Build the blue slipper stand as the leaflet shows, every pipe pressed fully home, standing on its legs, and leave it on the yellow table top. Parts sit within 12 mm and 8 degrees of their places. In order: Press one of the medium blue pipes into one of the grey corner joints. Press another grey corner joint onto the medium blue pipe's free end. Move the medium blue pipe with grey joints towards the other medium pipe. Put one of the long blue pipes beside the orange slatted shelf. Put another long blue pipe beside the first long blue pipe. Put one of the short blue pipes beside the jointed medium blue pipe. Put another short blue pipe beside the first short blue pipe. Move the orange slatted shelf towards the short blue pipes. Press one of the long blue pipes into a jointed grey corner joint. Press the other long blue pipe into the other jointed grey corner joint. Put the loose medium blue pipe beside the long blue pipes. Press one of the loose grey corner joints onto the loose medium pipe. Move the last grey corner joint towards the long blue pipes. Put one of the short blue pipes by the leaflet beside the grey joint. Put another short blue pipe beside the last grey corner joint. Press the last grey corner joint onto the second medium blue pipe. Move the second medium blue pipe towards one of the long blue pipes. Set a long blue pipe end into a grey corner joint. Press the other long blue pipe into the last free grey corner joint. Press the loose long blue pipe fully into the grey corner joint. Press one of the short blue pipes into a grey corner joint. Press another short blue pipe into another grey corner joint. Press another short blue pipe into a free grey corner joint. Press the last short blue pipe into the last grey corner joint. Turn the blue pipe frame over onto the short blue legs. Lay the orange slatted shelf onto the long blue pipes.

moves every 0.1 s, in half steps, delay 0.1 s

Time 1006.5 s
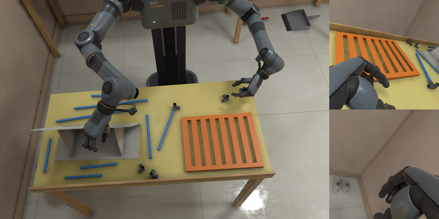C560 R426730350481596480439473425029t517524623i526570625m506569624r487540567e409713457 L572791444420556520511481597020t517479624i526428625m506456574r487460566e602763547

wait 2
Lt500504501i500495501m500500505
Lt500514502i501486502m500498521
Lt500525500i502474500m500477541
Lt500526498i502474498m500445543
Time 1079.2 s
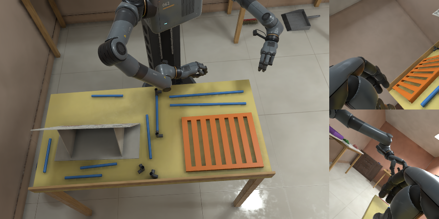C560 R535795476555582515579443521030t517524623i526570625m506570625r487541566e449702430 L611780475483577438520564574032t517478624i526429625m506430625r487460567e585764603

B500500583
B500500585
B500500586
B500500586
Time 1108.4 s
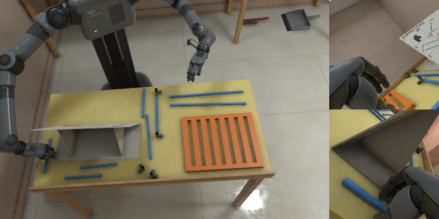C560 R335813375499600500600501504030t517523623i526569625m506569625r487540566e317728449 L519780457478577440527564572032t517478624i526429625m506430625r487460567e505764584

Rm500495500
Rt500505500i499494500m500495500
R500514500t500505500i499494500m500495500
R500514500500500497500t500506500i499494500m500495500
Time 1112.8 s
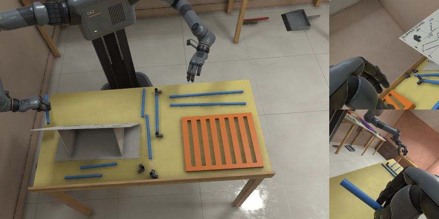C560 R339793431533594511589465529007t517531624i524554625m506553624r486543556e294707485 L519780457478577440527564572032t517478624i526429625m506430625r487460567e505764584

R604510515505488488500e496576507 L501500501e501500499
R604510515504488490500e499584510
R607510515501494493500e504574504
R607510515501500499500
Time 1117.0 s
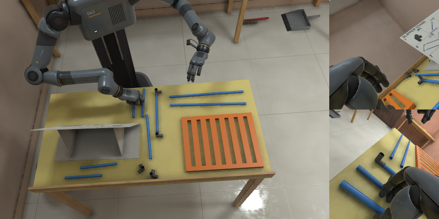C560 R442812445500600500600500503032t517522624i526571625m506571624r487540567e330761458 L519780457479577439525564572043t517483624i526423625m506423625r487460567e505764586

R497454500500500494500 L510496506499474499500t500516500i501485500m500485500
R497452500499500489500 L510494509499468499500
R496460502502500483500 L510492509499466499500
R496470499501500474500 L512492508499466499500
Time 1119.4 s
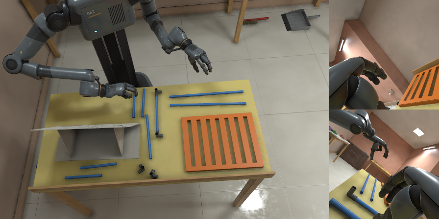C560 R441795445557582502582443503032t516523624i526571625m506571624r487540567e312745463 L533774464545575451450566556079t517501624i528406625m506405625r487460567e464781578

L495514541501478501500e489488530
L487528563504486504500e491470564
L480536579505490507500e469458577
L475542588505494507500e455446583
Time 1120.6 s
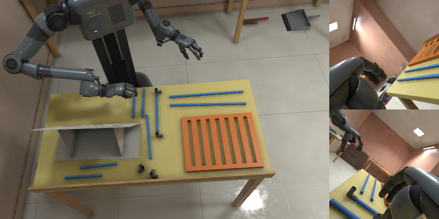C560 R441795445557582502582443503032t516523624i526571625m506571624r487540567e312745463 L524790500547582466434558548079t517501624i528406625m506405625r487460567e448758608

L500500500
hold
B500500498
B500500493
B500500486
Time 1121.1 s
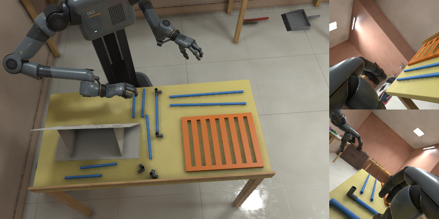C560 R441795445557582502582443503032t516523624i526571625m506571624r487540567e311745464 L524790499546582466434557549079t517501624i528406625m506405625r487460567e449758608

B500500479
B500500474
B500500468
B500500463
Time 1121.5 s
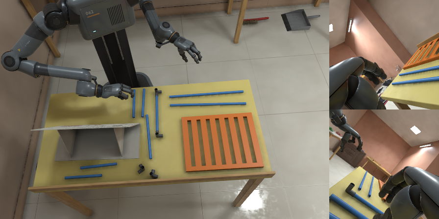C560 R435795443557582498582443497032t516523624i526571625m506571624r487540567e306745471 L521790492544582463437557553079t517501624i528406625m506405625r487460567e453758605

B500500457
L499500499 B500500453
B500500448
R497500500 B500500442
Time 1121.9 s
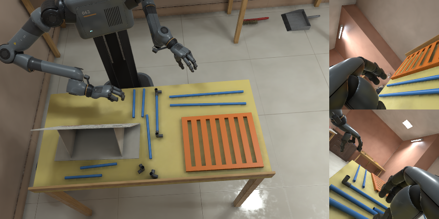C560 R421795440557582491581443487032t516523624i526571625m506571624r487540567e297745486 L513790477539582458445557561079t517501624i528406625m506405625r487460567e462758598

B500500437
B500500434
B500500430
R500500500500502500500 B500500427
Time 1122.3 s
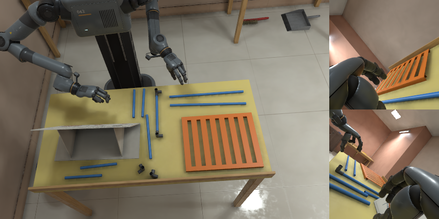C560 R401795440554582480577443471032t516523624i526571625m506571624r487540567e287744509 L499790458530582451457557570079t517501624i528406625m506405625r487460567e471758586

B500500423
B500500419
L499498499 B500500417
B500500416
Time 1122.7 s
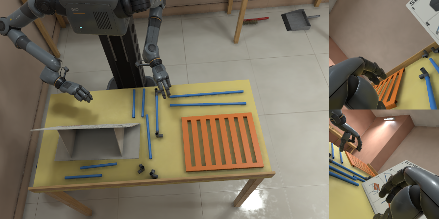C560 R378795444547582468568443454032t516523624i526571625m506571624r487540567e283745539 L477790439518582446474557578079t517501624i528406625m506405625r487460567e480758569

L500500500 B500500415
B500500414
B500500412
B500500412
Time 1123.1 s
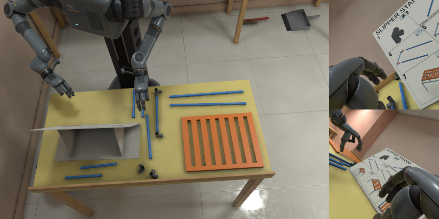C560 R354795454538582457554443438032t516523624i526571625m506571624r487540567e286745570 L448790425504582443495557582079t517501624i528406625m506405625r487460567e484758550

B500500413
B500500414
B500500415
B500500417
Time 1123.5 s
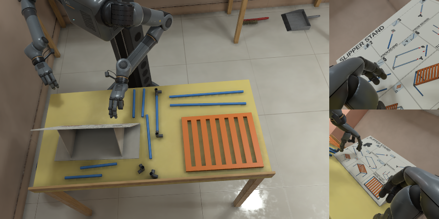C560 R333795471525582449536443426032t516523624i526571625m506571624r487540567e298745600 L417790419489582444516557580079t517501624i528406625m506405625r487460567e484758530

B500500419
B500500421
B500500424
B500500428
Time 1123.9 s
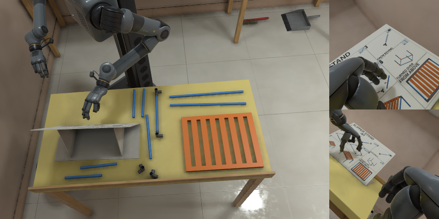C560 R318795491512582444518443420032t516523624i526571625m506571624r487540567e314745624 L387790420476582448535557574079t517501624i528406625m506405625r487460567e479758513

B500500432
B500500436
B500500440
B500500445
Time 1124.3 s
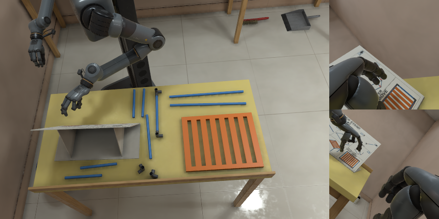C560 R310795510501582443501443418032t516523624i526571625m506571624r487540567e332745641 L363790426466582454549557566079t517501624i528406625m506405625r487460567e471758499

B500500451
L501500499 B500500456
R500500497 B500500461
B500500467
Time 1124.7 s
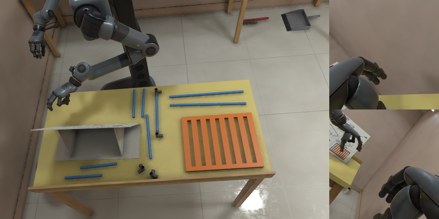C560 R306795524493582443489443419032t516523624i526571625m506571624r487540567e346746650 L347790434460582459558557558079t517501624i528406625m506405625r487460567e465758491

B500500473
B500500478
B500500484
R501500499500498500500 L503500500 B500500491
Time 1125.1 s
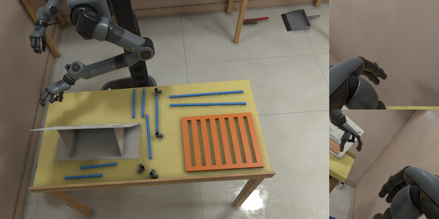C560 R305795532488582444483443420032t516523624i526571625m506571624r487540567e354746654 L338790439457582463562557553079t517501624i528406625m506405625r487460567e461758487

B499500497
B492500500
R500498500 B481500501
B469500501
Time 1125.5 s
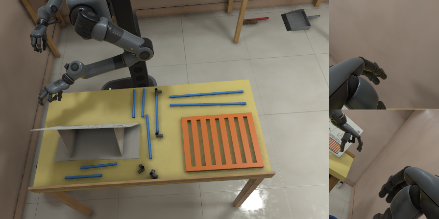C560 R306796533488582444483443420032t516523624i526571625m506571624r487540567e357745655 L339791440457582463563557553079t517501624i528406625m506405625r487460567e465757488

B457500500
B448500499
B442500499
B438500499
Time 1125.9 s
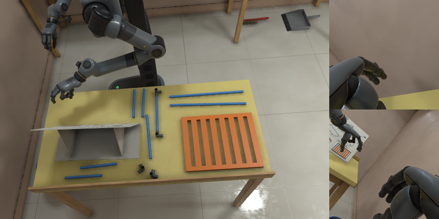C560 R326795537488582444483443420032t516523624i526571625m506571624r487540567e378745659 L359790444456582463563557553079t517501624i528406625m506405625r487460567e486757492

B436500500
B437500500
B441500500
L499500499 B448500499
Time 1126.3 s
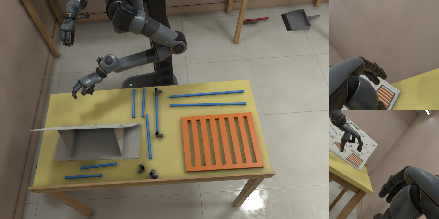C560 R353795542488582444483443420032t516523624i526571625m506571624r487540567e405745664 L386790449456582463563557553079t517501624i528406625m506405625r487460567e512757497

B457500499
B468500500
B480500500
B492500501
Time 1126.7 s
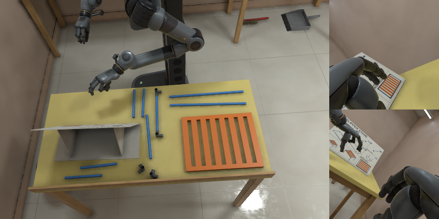C560 R370795545488582444483443420032t516523624i526571625m506571624r487540567e419745667 L403790452456582463563557552079t517501624i528406625m506405625r487460567e526757499

B499500505
B501500513
B500500523
B500500532
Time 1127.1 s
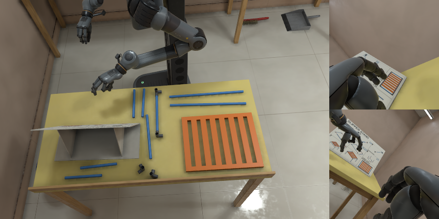C560 R370795543489582444484443420032t516523624i526571625m506571624r487540567e416745665 L405790450457582462562557554079t517501624i528406625m506405625r487460567e528758501

B500500540
R500500497 L501500499 B500500547
B500500554
B500500560
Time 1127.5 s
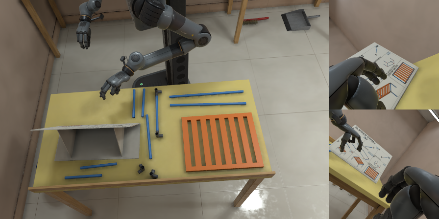C560 R373795530496582443495443418032t516523624i526571625m506571624r487540567e401745656 L419790443462582457555557561079t517501624i528406625m506405625r487460567e535757509

L503500500 B500500565
B500500571
B500500576
B500500579
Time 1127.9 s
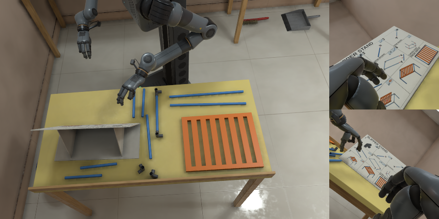C560 R380795511508582443511443419032t516523624i526571625m506571624r487540567e382745639 L443790434471582450541557571079t517501624i528406625m506405625r487460567e544757523

B500500581
R501500499 B500500583
B500500584
B500500584
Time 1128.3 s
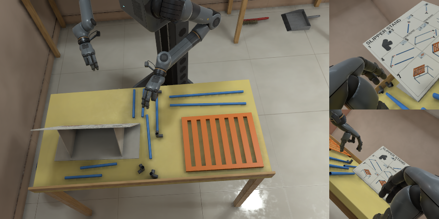C560 R393795489521582447530443424032t516523624i526571625m506571624r487540567e364746614 L473790431484582445523557579079t517501624i528406625m506405625r487460567e549757541

B500499583
B500499579
B500499577
B500499572
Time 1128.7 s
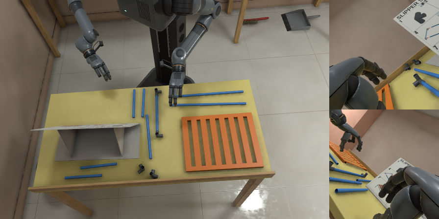C560 R411795472534582454548443434032t516523624i526571625m506571624r487540567e353746587 L503790434498582443503557582079t517501624i528406625m506405625r487460567e550757560

B500499568
R499500501 B500499562
B500499556
B500499548
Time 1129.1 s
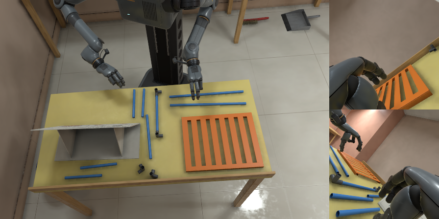C560 R429795462542582461560443444032t516523624i526571625m506571624r487540567e349746564 L526790443509582444487557581079t517501624i528406625m506405625r487460567e548757575

B501499541
L499500499 B501499532
B500499524
B500499516
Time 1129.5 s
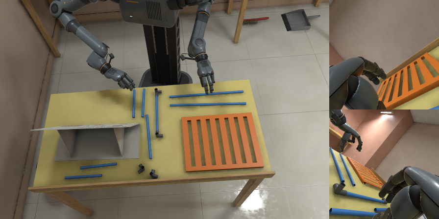C560 R440795457546582466566443452032t516523624i526571625m506571624r487540567e349746551 L539790449516582445478557579079t517501624i528406625m506405625r487460567e545757582

R497498503 L499498501
hold
L499500499
hold
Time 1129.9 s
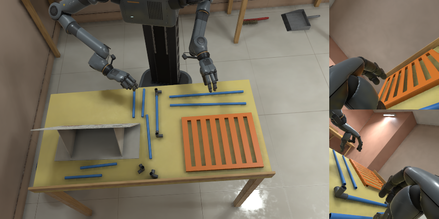C560 R442795457547582467567443453032t516523624i526571625m506571624r487540567e349745549 L541790451517582445476557578079t517501624i528406625m506405625r487460567e545757583

hold
hold
L501498493500496500500 B500500500
L501498484499492499500
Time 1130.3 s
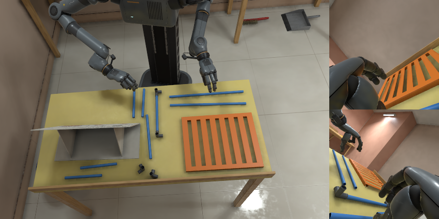C560 R441795457547582467567443453032t516523624i526571625m506571624r487540567e349745549 L540790450517582445476557578079t517501624i528406625m506405625r487460567e545758582

L501496469497484497500
L502494453496476496500e491558441
L502494440496470496500e506566415
L503492433496468496500e507568399
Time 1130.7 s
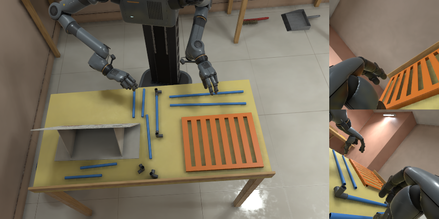C560 R441795457547582467567443453032t516523624i526571625m506571624r487540567e349745549 L541789442526580446467560573079t517501624i528406625m506405625r487460567e544770570

L505490432494466497500e492566391
L503490430494464495500e486558386
L503490430494464495500e480546381
L503490430496466496500e483534381
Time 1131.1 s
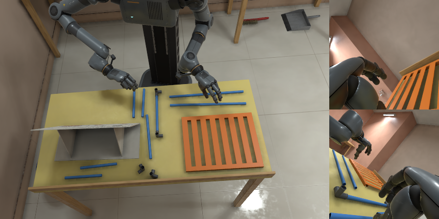C560 R441795457547582467567443453032t516523624i526571625m506571624r487540567e349745549 L543787428542577452451564559079t517501624i528406625m506405625r487460567e541782546

L506494433497466500500e483524383
L506498436499468504500e485512388
L507504442503472511500e476504401
L505508446505474518500e474498412
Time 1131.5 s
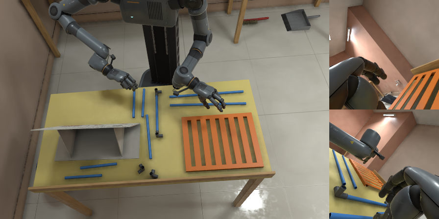C560 R441795457547582467567443453032t516523624i526571625m506571624r487540567e349745549 L544786414551577462437564544079t517501624i528406625m506405625r487460567e537785522

L504512450507476522500e478494416
L507514453509478526500e486488420
L507516453509478526500e486484423
L509516451509478526500e477480426
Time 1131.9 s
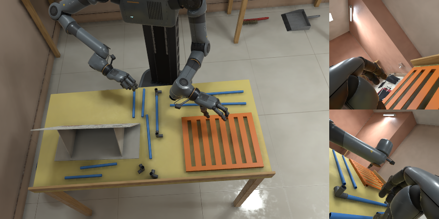C560 R441795457547582467567443453032t516523624i526571625m506571624r487540567e349745549 L545790403542587475420549535079t517501624i528406625m506405625r487460567e533783504

L509516451509478526500
L507516453509478526500
L507518453509478526500
L507518453509478526500
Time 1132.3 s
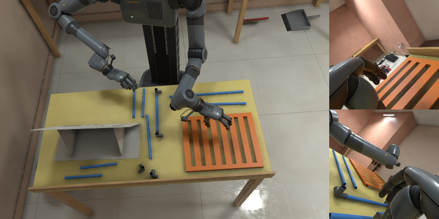C560 R441795457547582467567443453032t516523624i526571625m506571624r487540567e349745549 L547794393527595488407529522079t517501624i528406625m506405625r487460567e526777489

L509516454507478525500
L509516454507478525500
L508516458507480522500
L507512466505482521500
